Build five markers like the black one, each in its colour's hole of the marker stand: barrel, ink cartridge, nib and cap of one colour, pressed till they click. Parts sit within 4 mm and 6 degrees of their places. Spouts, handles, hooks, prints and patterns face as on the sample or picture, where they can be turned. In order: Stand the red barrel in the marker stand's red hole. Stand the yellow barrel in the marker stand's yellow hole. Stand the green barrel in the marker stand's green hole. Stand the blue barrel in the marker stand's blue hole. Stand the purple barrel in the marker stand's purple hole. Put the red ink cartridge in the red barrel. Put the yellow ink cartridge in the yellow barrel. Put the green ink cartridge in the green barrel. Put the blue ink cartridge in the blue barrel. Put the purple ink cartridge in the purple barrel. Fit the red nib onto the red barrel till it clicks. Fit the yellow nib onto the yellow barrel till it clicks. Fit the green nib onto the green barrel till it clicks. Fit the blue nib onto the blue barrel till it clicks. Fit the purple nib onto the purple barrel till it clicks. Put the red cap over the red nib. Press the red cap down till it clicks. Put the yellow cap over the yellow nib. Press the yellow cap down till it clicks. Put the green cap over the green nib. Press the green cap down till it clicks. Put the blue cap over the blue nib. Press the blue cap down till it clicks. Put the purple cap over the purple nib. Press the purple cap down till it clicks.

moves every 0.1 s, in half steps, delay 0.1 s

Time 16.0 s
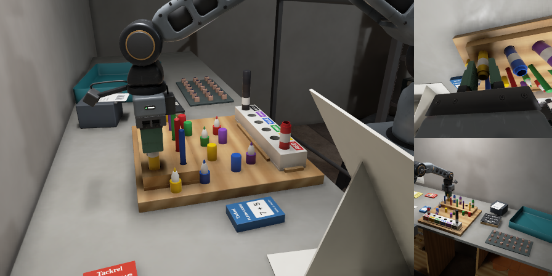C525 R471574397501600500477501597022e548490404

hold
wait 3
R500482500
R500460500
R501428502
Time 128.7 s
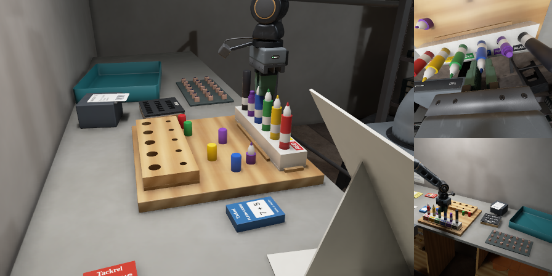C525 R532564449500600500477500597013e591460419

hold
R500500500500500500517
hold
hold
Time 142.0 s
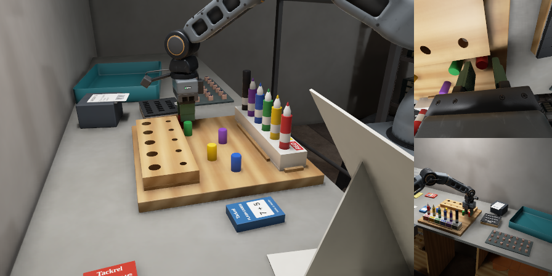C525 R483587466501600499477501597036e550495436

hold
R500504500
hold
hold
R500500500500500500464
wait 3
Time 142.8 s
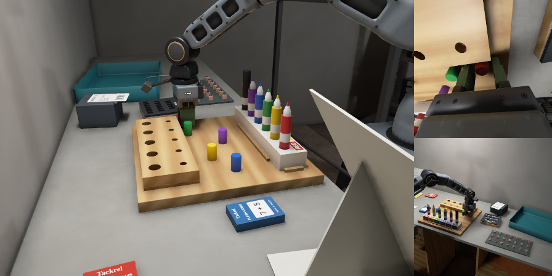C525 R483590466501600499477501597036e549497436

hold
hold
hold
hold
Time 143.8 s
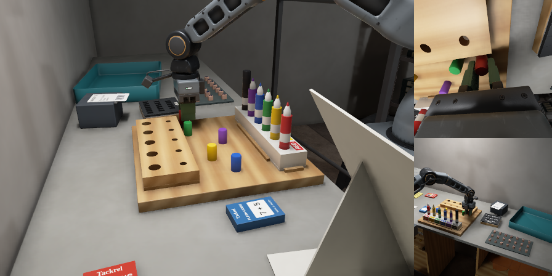C525 R485583464501600499477501597021e552491435

R561440444
R572448436
R575454433
R577454432
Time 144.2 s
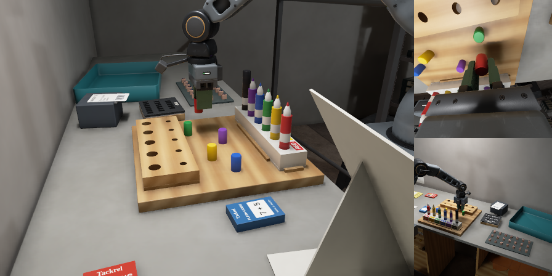C525 R498572452500600500477500597021e565475427

R577454432
R577456432
R574456431
R574454431
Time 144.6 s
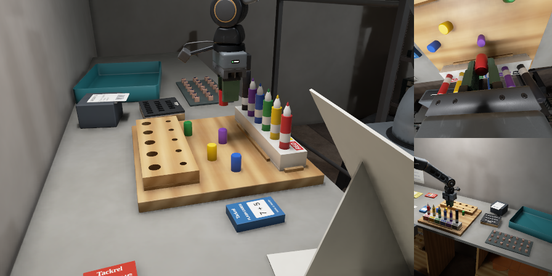C525 R514562438500600500477500597021e581464418

R577454432
R577454432
R576456430
R573456434
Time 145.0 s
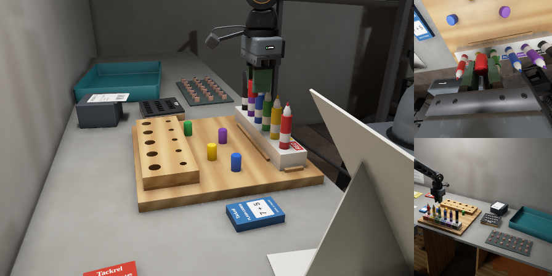C525 R529553424500600500477500597021e600458411

R566464440
R555476450
R535496467
R518512484
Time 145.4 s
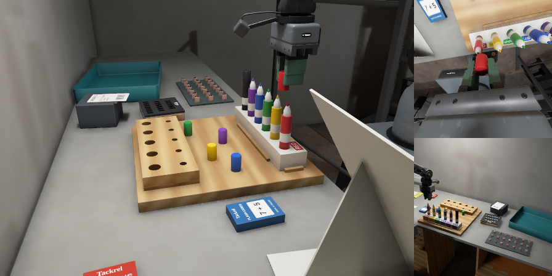C525 R540548414500600500477500597021e613457409

R506512494
hold
R500500500
hold
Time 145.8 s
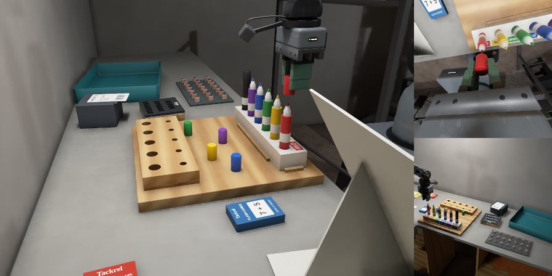C525 R541550413501600499477501597021e614457409

hold
hold
R500508500
R500518500
R500528500
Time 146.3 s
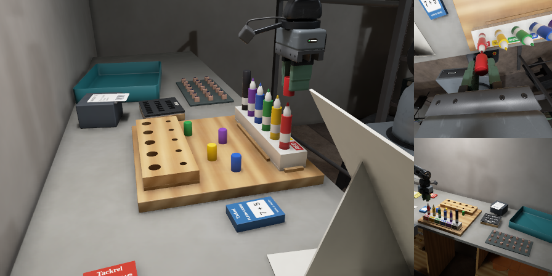C525 R541551413501600499477501597021e613457409

R500532500
R500534500
R500534500
R500534500
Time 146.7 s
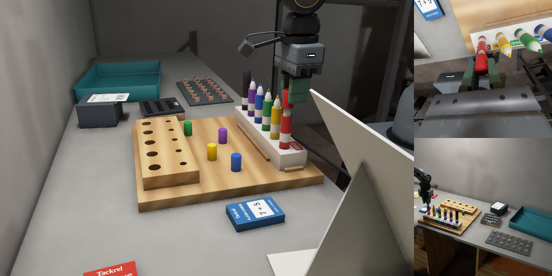C525 R541558413501600500477501597021e608457409

R500532500
R500522500
R502520499
R502522499
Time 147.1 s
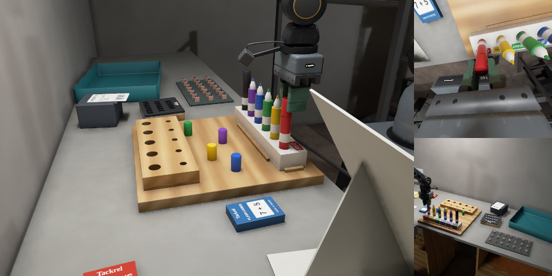C525 R541561413499600499477500597021e606457409

R502520499
R503510501
R504502501
R502502499
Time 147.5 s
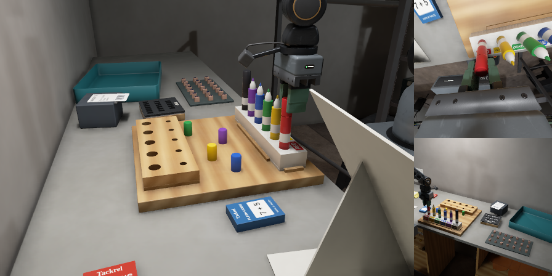C525 R541561413500600499477501597021e606457409

R502502499
hold
hold
hold
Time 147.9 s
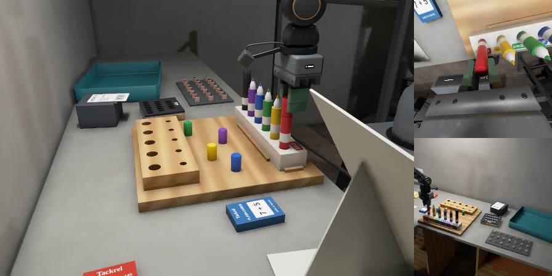C525 R541561413500600499477501597021e606457409

R500502500502500499515
hold
hold
R501502502499500498500
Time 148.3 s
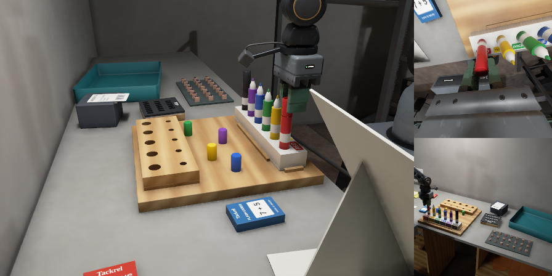C525 R541561412500600500477500597021e606457409

hold
R500500500
hold
hold
hold
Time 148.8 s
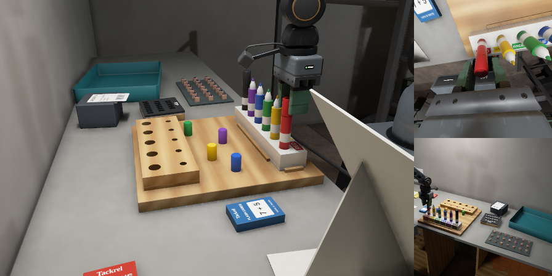C525 R541562413501600500477500597036e606457409

hold
R493482498
R486466496
R484462497
R489470497
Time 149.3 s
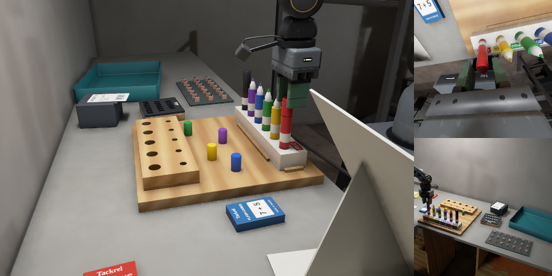C525 R539557412501600500477500597036e607457409

R493482498
hold
R500500500
hold
R500500500500500500473
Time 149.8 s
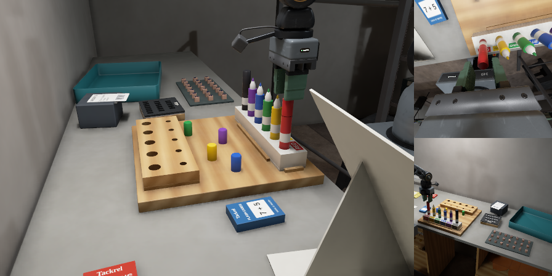C525 R538554412501600500477500597036e608457409

hold
hold
hold
hold
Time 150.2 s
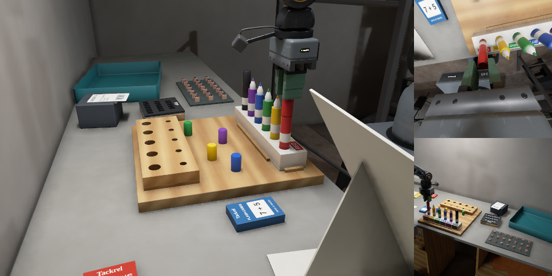C525 R538554412501600500477500597018e608457409

hold
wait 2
R500506500
R500512500
R500516500
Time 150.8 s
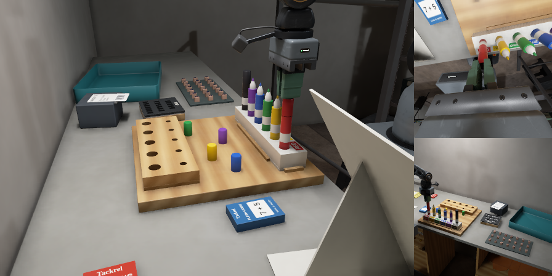C525 R538554412501600500477500597008e608457409

R501514502
R503518501
R502522499
hold
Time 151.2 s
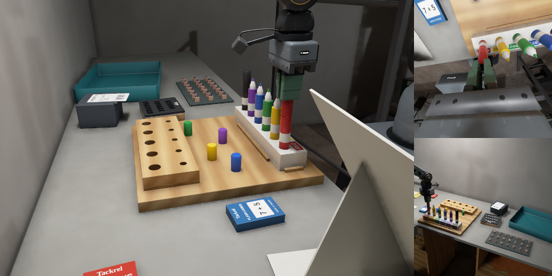C525 R538555412500600500477500597008e607457409

R502518499
R503506501
R503496501
R500494500
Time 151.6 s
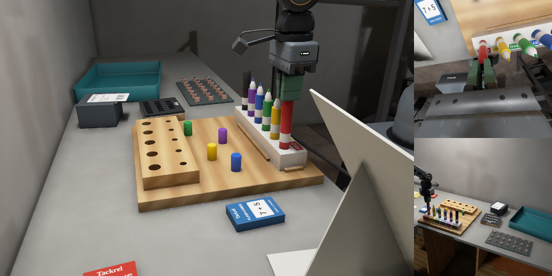C525 R538555412501600500477500597008e608457409

R500494500
hold
hold
hold
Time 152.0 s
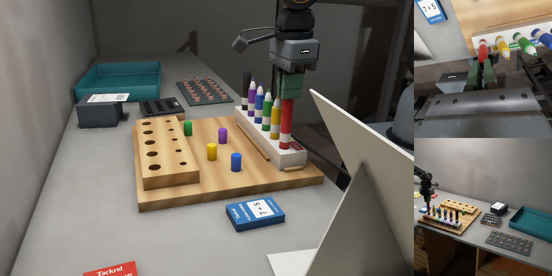C525 R538554412501600500477500597008e608457409

hold
hold
hold
hold
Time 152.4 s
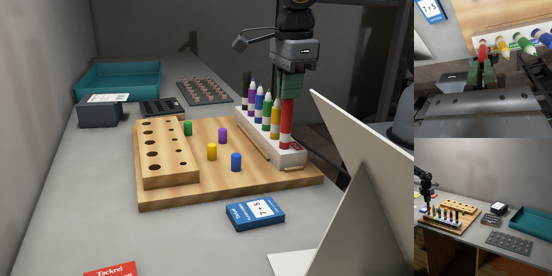C525 R538554412501600500477500597008e608457409

R492486501500500500528
R482476502
R458486508
R436510511
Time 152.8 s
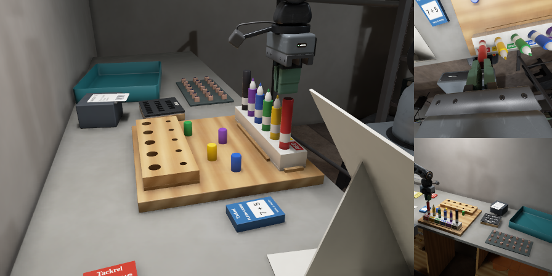C525 R536551412501600500477500597008e608457409

R418532513
R412544514
R410550515
R410556515
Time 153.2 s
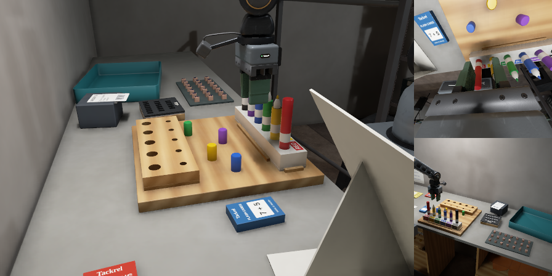C525 R517559416502600500477501597036e586461411

R418562513
R426568512
R444570510
R464566506
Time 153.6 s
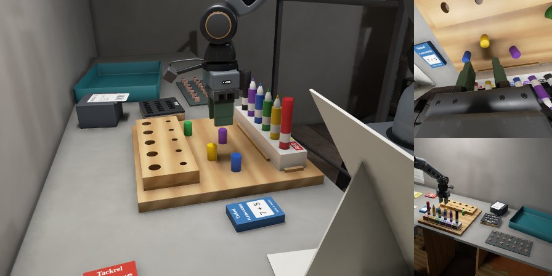C525 R503571418502600500477501597036e571468412

R484550501
R494532500
R500516500
hold
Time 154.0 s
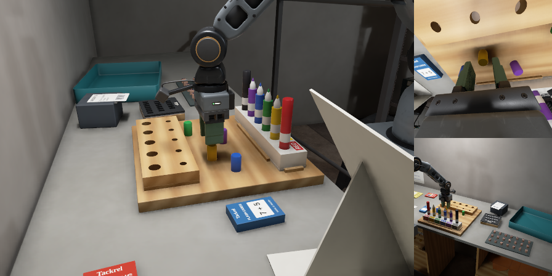C525 R500581419501600500477500597036e563474413

R500500500
hold
R500500500
R500510500
R500522500
R498532501
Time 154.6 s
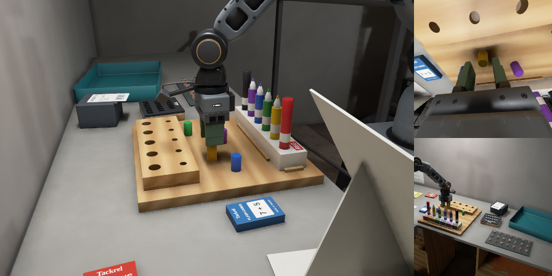C525 R500582419501600500477500597036e561475413

R500534500
R500528500
R500520500
R500510500
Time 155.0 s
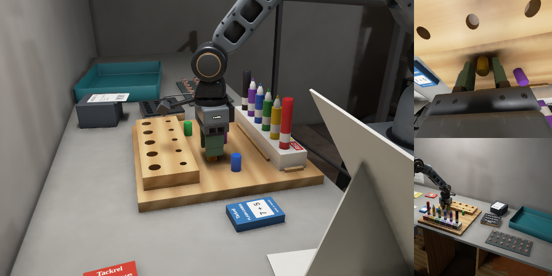C525 R500588419501600500477500597036e558478413

hold
hold
hold
R500500500500500500464
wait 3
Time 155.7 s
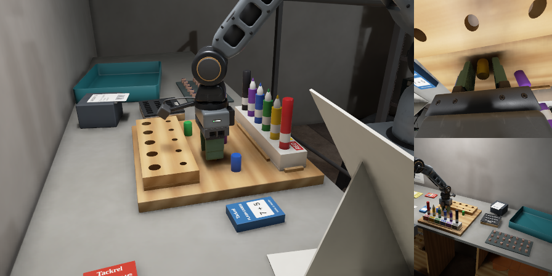C525 R500589419501600500477500597036e558478413

hold
hold
hold
hold
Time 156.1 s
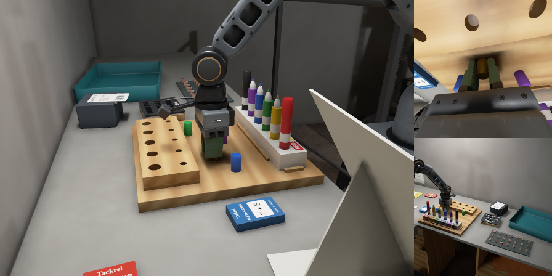C525 R500589419501600500477500597021e558478413

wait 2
R500482500
R504460501
R518434503
R531416504
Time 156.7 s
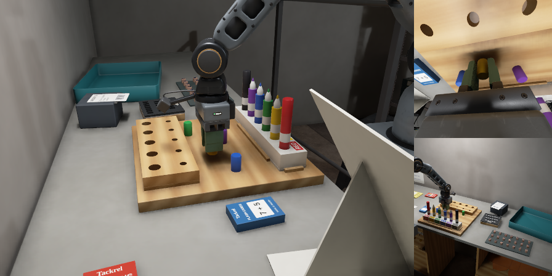C525 R500584419501600500477500597021e560476413

R547408508
R561412511
R574420513
R580424513
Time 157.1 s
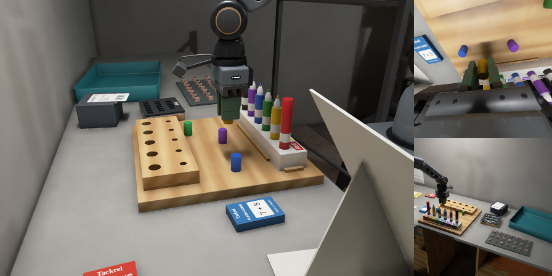C525 R511566420500600500477500597021e576466413

R584430512
R585436514
R577446515
R565460512
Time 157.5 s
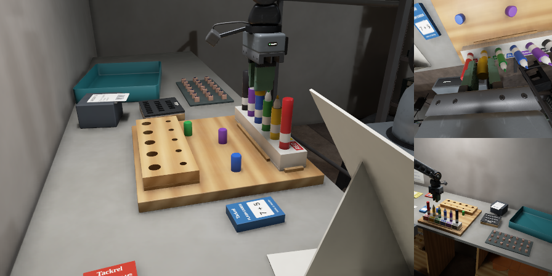C525 R528551423500600500477500597021e597458411

R542488507
R522508503
R507512502
hold
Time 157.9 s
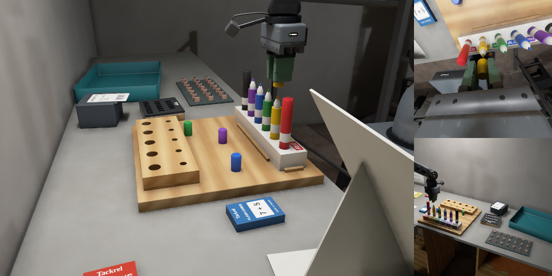C525 R535549424501600500477500597021e607457410

hold
hold
R498508501
R498518501
R500528500
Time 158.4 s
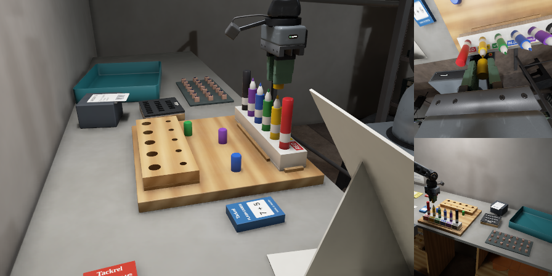C525 R535550424501600500477500597021e607457410

R500532500
R500536500
R500534500
R500530500
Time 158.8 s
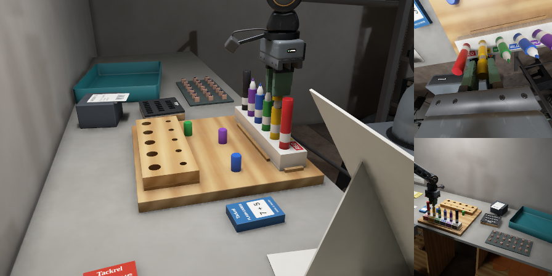C525 R535557424501600500477500597021e603457410

R502524499
R500514500
hold
hold
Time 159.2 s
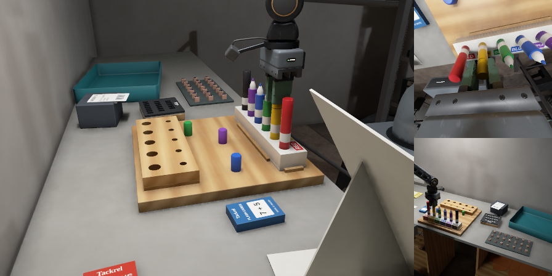C525 R535561424501600500477500597021e600458411

hold
R500500500
hold
hold
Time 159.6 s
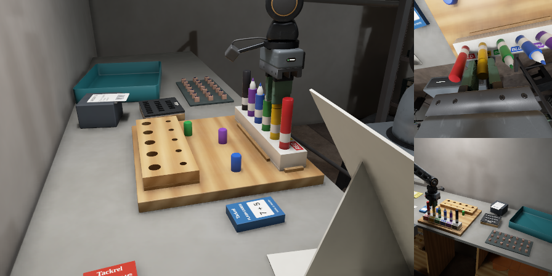C525 R535561424501600500477500597021e600458411

hold
R500500500500500500515
hold
hold
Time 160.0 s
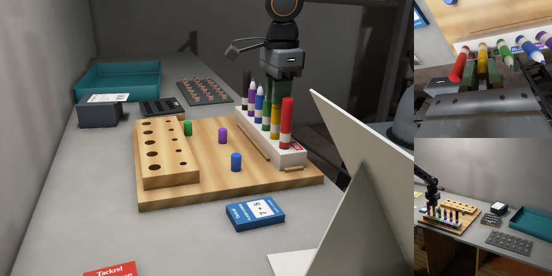C525 R535561424501600500477500597021e600458411

hold
hold
hold
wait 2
R500486500
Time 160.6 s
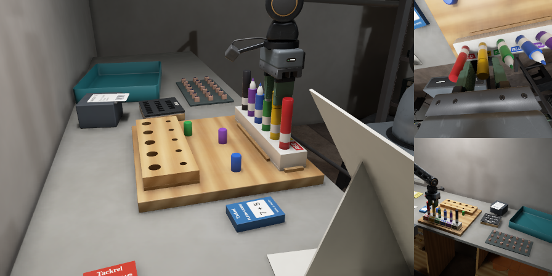C525 R535561424501600500477500597036e600458411

R500472500
R500466500
R500472500
R500484500
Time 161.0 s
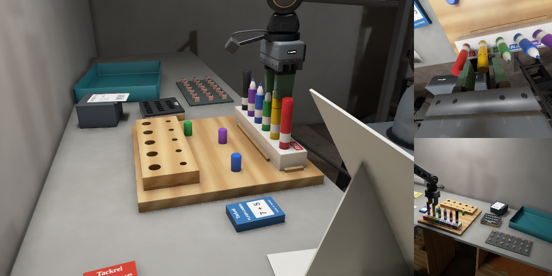C525 R535555424501600500477500597036e604457410

R500494500
hold
hold
R500500500500500500473
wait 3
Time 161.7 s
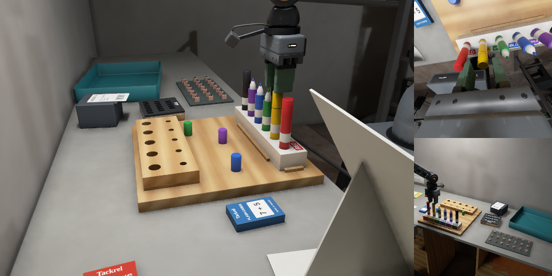C525 R535554424501600500477500597036e605457410

hold
hold
hold
hold
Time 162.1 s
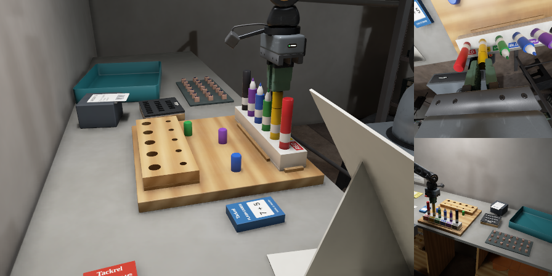C525 R535554424501600500477500597009e605457410

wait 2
R500506500
R500512500
R500516500
R500514500
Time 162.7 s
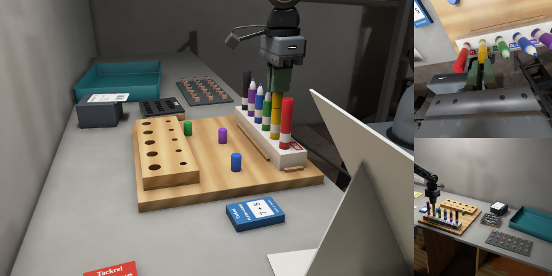C525 R535555424501600500477500597008e604457410

R500518500
R500522500
R502522499
R502518499
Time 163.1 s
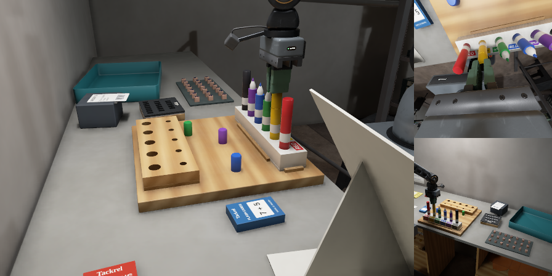C525 R535555424500600500477500597008e603457410

R502506499
R502496499
R502494499
hold
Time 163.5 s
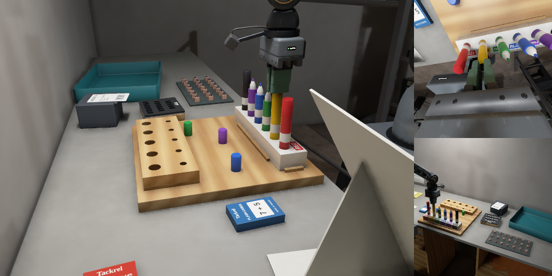C525 R535555424501600500477500597008e604457410

hold
hold
R493484504500500500528
R482474510
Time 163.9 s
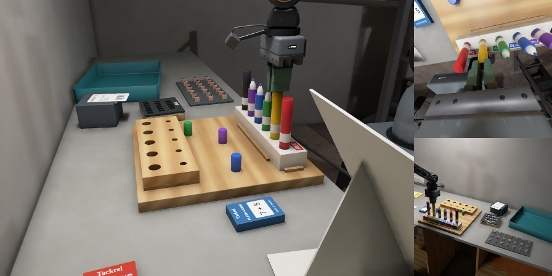C525 R535554424501600500477500597008e604457410

R458484525
R434506537
R418526546
R413538548
